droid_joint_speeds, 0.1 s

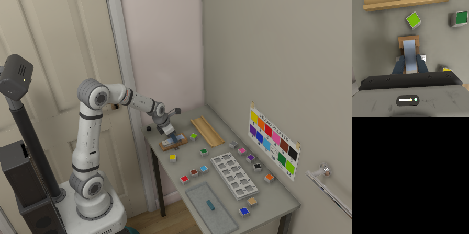R joints -16 14 122 -15 26 34, 536 106 842, 33 -3 -94, -10 -100 0, 32. Torso joints 346. Base. Camera -29 -1069 2022, 35 70 -63, 87 -50 -7

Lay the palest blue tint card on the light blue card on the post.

[0.00, 0.01, 0.00, -0.01, -0.01, 0.01, 0.72, 0.000, 0.000, 0.000, 0.00]
